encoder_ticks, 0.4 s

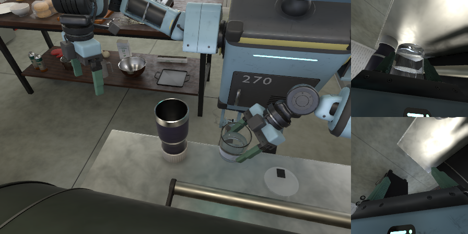R joints 49 111 -8 111 -71 98 -130, 332 -521 280, 13 -9 -99, 56 83 0, 110. L joints 111 19 -92 126 -121 56 -124, 358 -105 125, 24 -64 -73, 89 45 -10, 73. Torso joints 458. Camera 778 -162 652, -68 -18 -71, -22 97 -4
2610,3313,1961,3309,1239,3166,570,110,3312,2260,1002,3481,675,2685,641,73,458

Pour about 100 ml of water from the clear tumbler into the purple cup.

2611,3313,1960,3309,1239,3166,570,110,3327,2163,1079,3420,897,2653,587,63,458
